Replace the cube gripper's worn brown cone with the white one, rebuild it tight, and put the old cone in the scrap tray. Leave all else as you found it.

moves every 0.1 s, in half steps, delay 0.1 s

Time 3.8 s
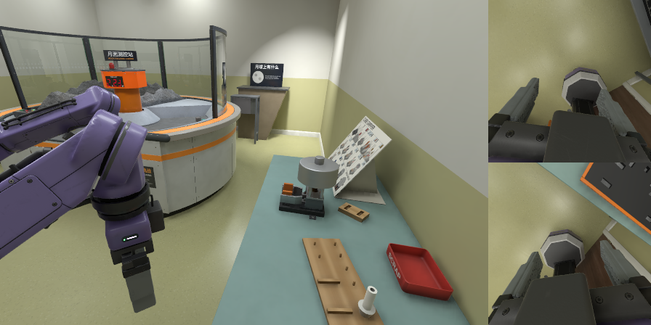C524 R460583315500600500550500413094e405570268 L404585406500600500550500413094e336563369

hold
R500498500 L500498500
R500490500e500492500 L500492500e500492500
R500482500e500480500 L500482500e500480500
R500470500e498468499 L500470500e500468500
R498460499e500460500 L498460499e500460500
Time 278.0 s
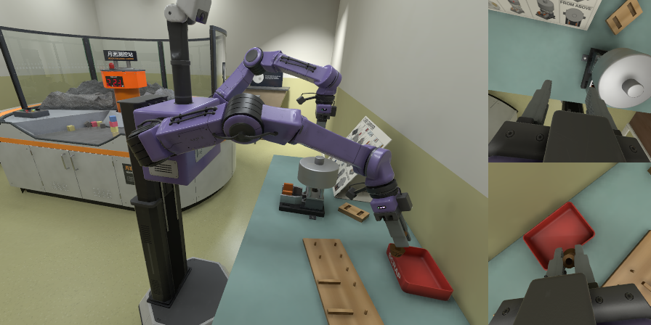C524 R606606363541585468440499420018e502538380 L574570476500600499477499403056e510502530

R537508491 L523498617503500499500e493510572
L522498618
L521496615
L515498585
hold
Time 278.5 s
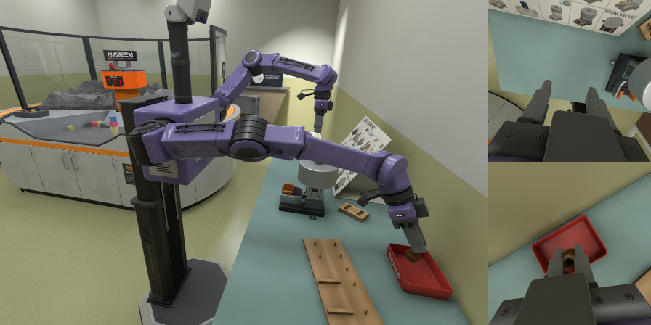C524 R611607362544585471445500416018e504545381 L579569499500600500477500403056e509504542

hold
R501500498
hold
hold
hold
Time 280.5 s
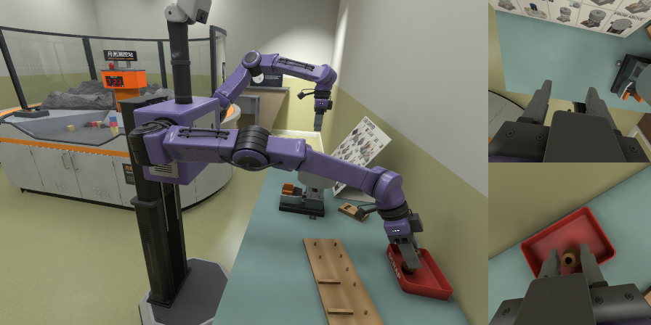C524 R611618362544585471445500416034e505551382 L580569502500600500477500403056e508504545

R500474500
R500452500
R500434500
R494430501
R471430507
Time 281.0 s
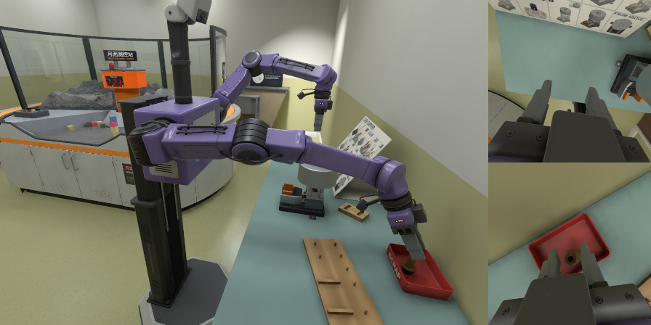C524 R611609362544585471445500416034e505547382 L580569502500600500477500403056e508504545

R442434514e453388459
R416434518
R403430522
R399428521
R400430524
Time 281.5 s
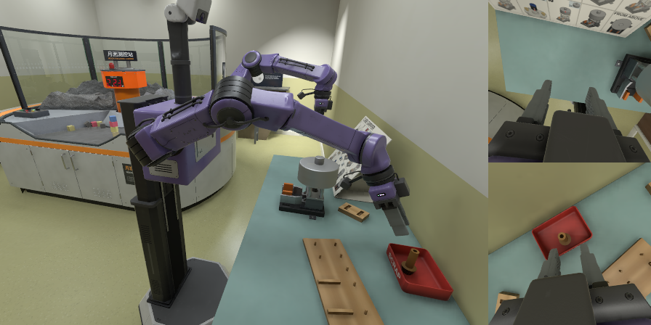C524 R596594366545584470445500416034e494523375 L580569502500600500477500403056e508504545

R424448519e435434485
R457472510
hold
R500502500
hold
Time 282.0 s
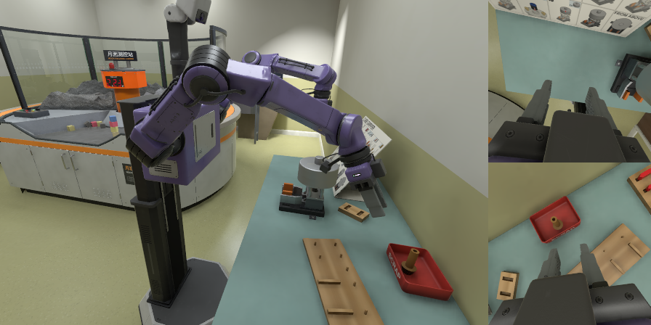C524 R584585369545585471445500416034e482509372 L580569502500600500477500403056e508504545

hold
hold
hold
R500498500
hold
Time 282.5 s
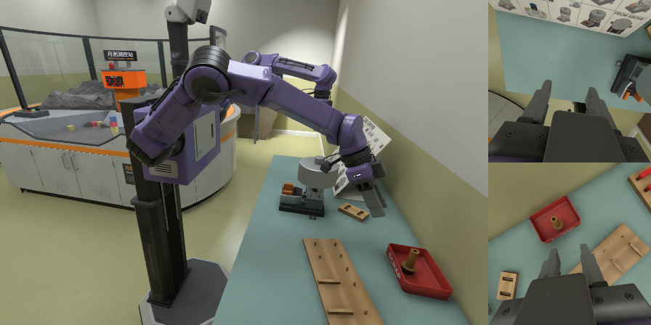C524 R584585369544585471445500417034e482509372 L580569503500600500477500403056e508504545

hold
hold
hold
hold
hold
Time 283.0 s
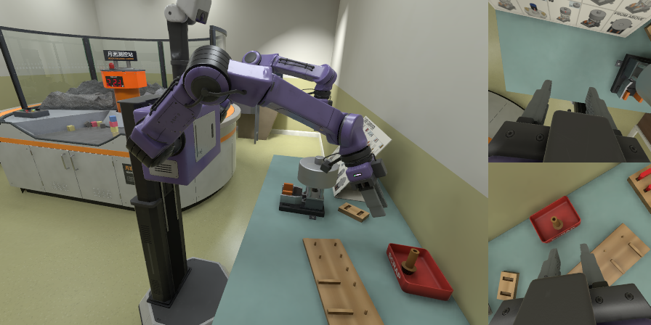C524 R584585369544585471445500417034e482509372 L580569503500600500477500403056e508504545

hold
hold
hold
hold
hold
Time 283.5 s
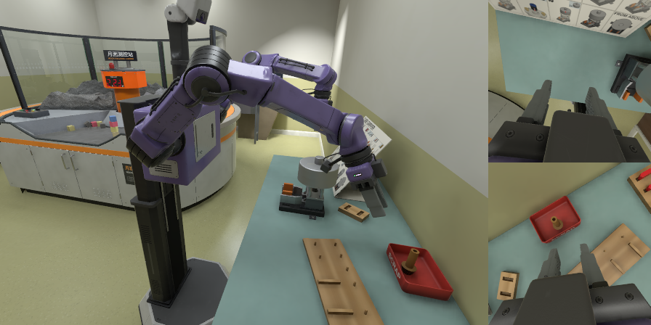C524 R584585369544585471445500417034e482509372 L580569502500600500477500403056e508504545

done
